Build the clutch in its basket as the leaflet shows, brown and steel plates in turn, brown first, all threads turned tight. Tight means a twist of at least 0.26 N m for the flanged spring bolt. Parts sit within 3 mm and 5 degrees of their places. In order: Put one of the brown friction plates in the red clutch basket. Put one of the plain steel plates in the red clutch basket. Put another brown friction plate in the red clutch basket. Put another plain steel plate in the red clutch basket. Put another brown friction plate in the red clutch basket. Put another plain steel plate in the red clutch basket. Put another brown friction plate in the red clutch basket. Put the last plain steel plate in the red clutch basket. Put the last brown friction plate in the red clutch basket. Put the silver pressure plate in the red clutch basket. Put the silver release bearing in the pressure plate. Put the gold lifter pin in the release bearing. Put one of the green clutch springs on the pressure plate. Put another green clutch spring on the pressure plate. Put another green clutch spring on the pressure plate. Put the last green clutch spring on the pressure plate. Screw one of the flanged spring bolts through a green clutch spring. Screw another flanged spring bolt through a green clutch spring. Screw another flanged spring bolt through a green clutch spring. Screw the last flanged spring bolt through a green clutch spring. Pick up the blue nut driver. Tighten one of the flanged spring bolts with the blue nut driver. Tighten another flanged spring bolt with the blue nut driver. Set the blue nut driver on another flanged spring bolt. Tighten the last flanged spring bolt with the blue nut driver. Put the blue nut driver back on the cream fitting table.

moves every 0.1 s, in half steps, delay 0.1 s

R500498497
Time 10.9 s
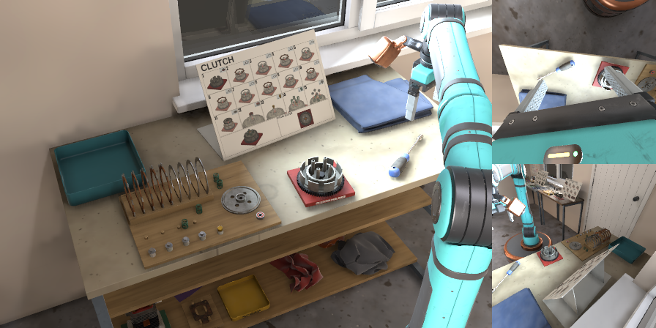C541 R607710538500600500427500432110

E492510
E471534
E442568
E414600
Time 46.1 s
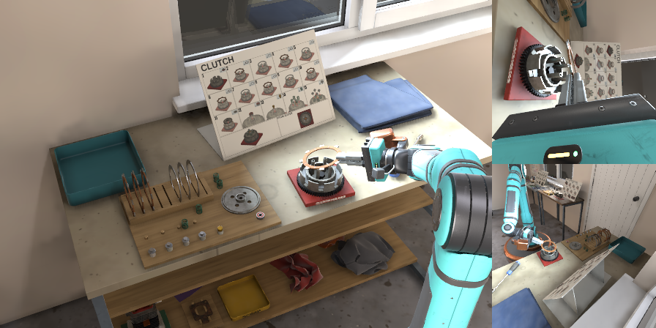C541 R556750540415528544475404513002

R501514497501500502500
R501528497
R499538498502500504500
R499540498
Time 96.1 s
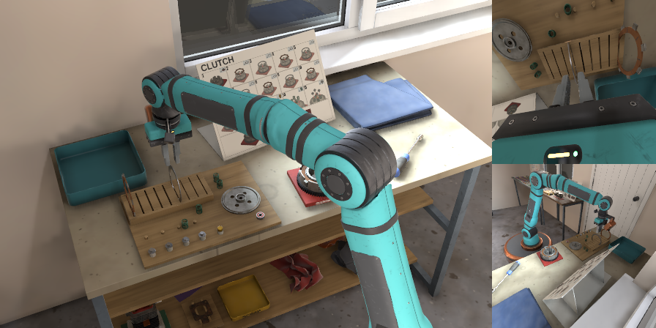C541 R445744531498600499408497460016

hold
R504498502
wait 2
R503498499
hold
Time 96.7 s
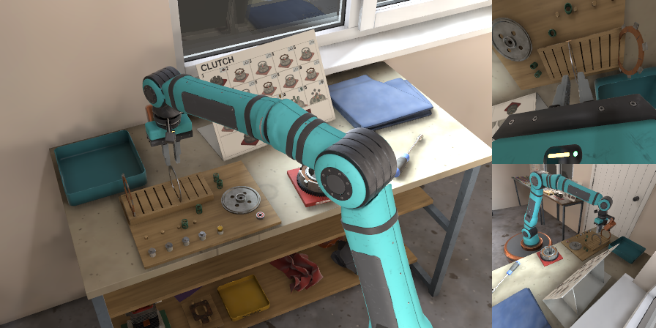C541 R445745532498600499408497460016

hold
R501504498
R501514498
R501526498502500501500
R501534498
R501532498
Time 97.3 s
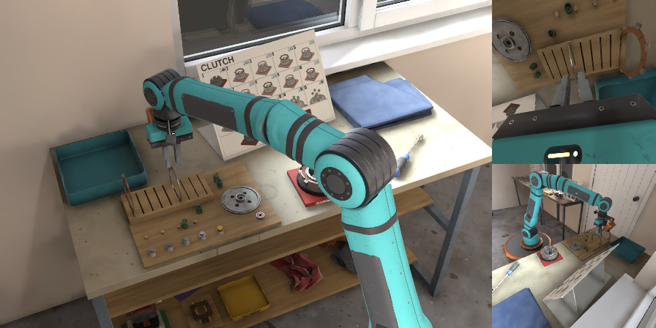C541 R445747532498600499408497460016

R501526498
hold
hold
hold
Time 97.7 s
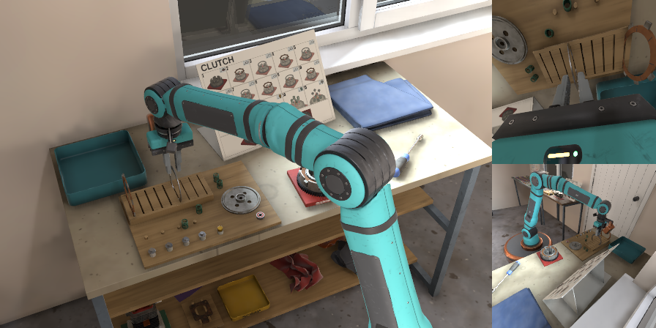C541 R445752532497600499408497460016

hold
R501498498500500500484
hold
hold
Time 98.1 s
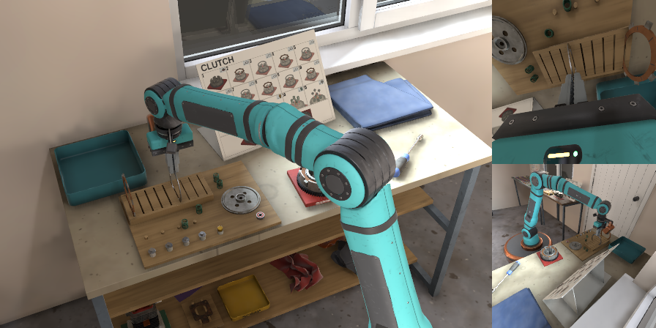C541 R445752531497600499408497460001

hold
R503494499
R503484499
R508464501499502502500
R517442501500502504500
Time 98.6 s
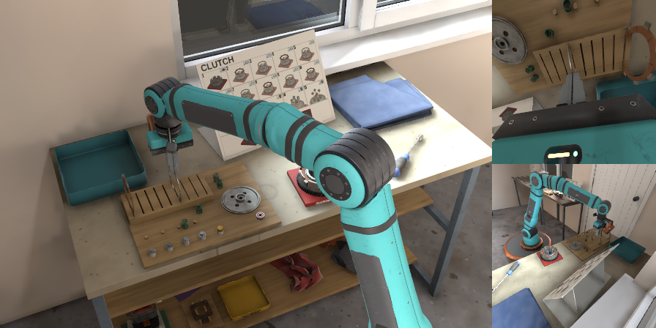C541 R445751531498600499408498460000

R544434504501508513500
R577440507502514525500
R615458509502520538500
R641478512503524548500
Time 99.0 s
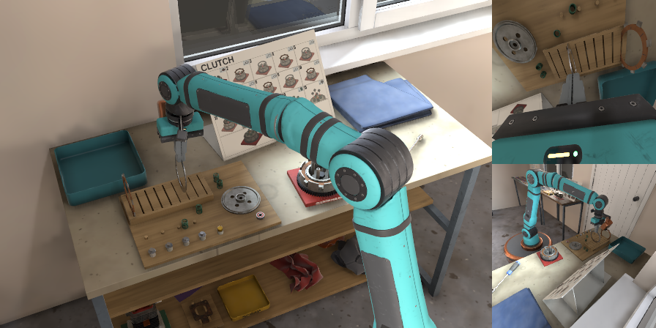C541 R453742532489599500407489465000

R657492512502528554500
R662500512503530556500
R665504512502530557500
R666508512503530556500
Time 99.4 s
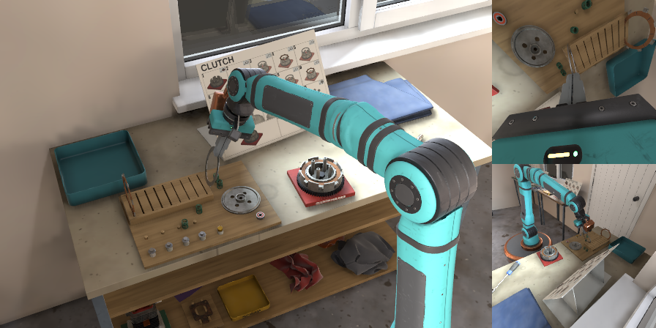C541 R482741535455589506412457481000

R667510511502532558500
R667512509504532558500
R665512507504532559500
R662514508504532559500
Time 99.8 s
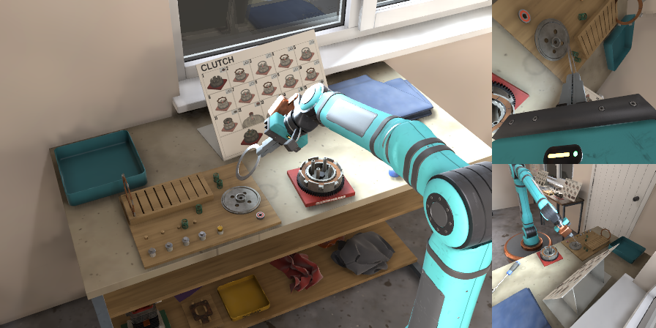C541 R510743537430569518429429495000

R660516509502532558500
R660516509502532558500
R658518508503532560500
R651522506504532558500
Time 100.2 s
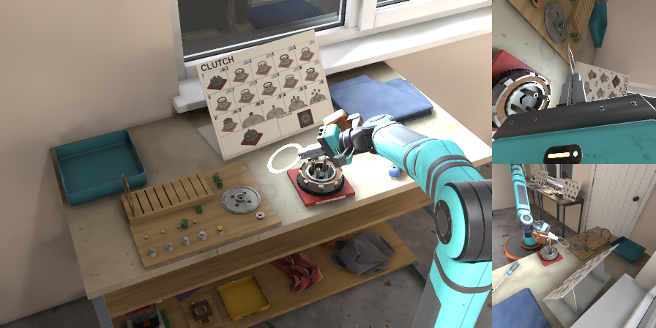C541 R534745538416545531454411504000

R632526506502528552500
R596526504501520538500
R561522502501512525500
R528512500
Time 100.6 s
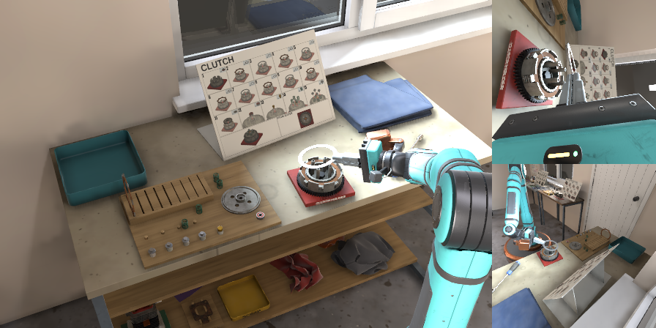C541 R555750539413520545481402508000

hold
hold
hold
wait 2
R498498496
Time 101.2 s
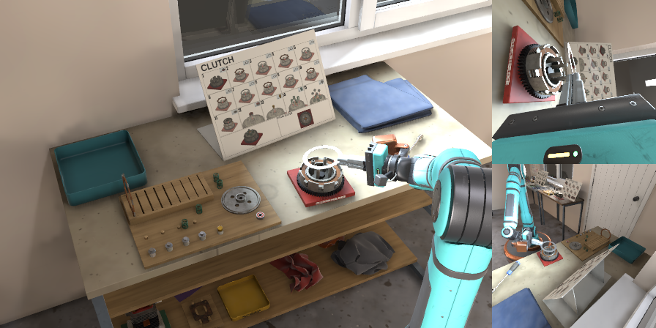C541 R557751540413518546484402508000

R495498496
hold
hold
hold
R501504497
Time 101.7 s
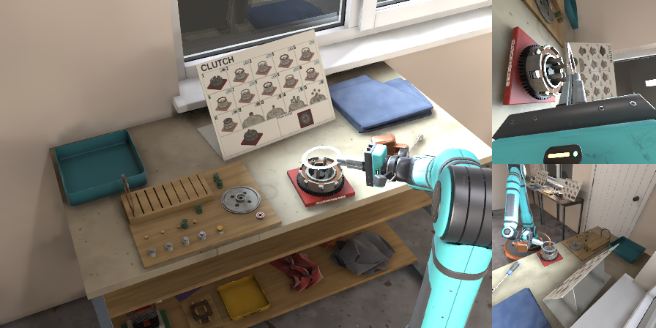C541 R557751539413518546484402508000

R501514497
R503530496
R503540496
R501542497
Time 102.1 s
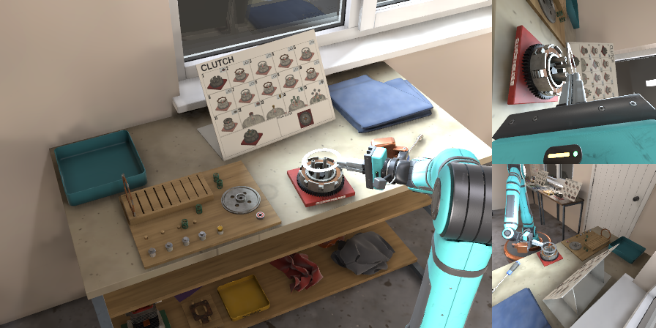C541 R557755539413518546484402508000

R499538498
R499528498
R498518496
hold
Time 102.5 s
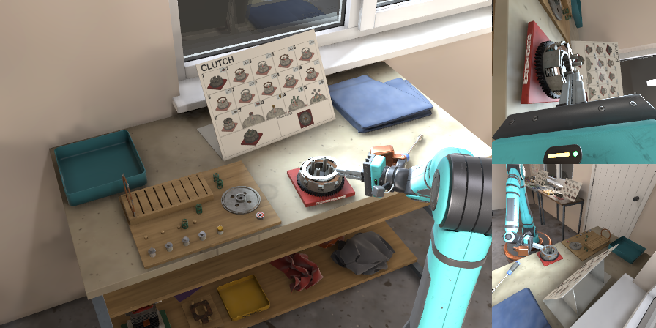C541 R557761539413518546484402508000

hold
R499498498
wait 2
R499498498500500500510
R499496498500500500509
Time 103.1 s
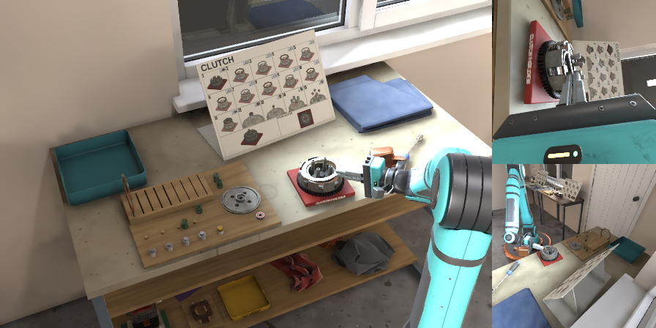C541 R557762539413518546484402508000

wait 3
R501498497
R506496494
R513494491
R520484487
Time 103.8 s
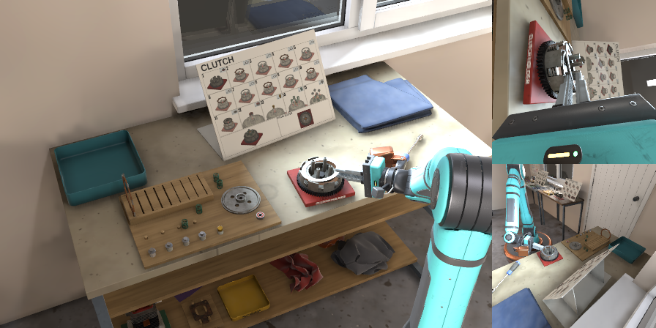C541 R557761539413518546485402508009

R524470485
R519446485
R509422486501498497500
R479416486501494490507
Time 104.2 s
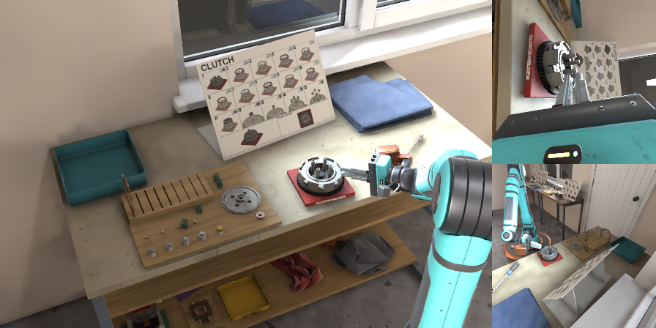C541 R560758537413518546485402508009

R441424486500490482500
R399446483500486471500
R364466480498480462500
R343480476499478456500
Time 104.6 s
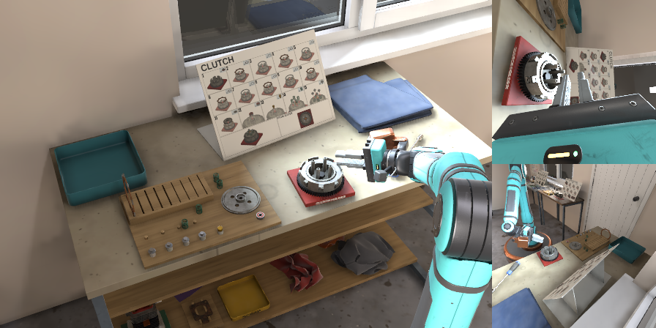C541 R553745535413525542476403508016

R334486475500476455500
R331488475500476453500
R332488476500476454500
R332490479499476454500
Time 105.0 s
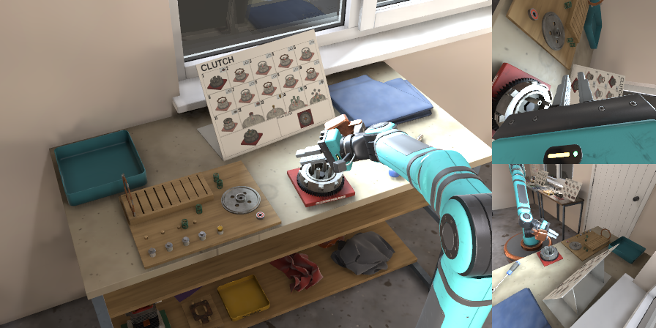C541 R522743532419551528448415503016

R333490478498474454500
R332488479498474454500
R333490477499476454500
R333490478499476454500
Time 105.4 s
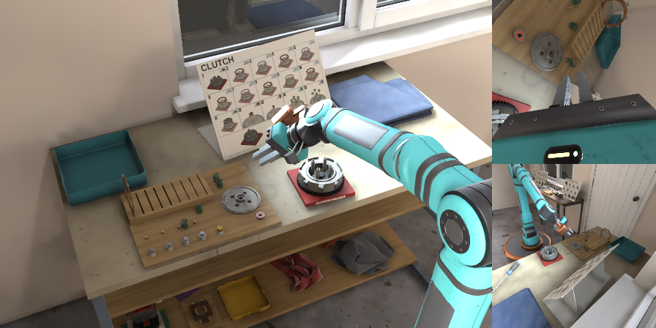C541 R498742529430569518429429496016

R333490477498476456500
R333490479497476455500
R335492478498476455500
R335492478499476455500
